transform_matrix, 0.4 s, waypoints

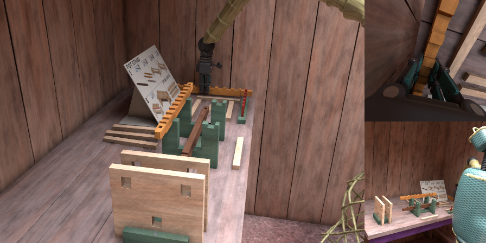R 617 -843 36, 1 1 -100, 27 96 1, 22. Base. Camera 807 926 621, -4 -92 -40, -100 4 0
matrix: -0.962 0.274 0.007 0.617 0.274 0.962 0.005 -0.843 -0.006 0.007 -1.000 0.036; gripper: 0.022
base: 0.000 0.000 0.000

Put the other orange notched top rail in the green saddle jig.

matrix: -0.961 0.275 0.003 0.618 0.275 0.961 0.001 -0.845 -0.003 0.001 -1.000 0.198; gripper: 0.000
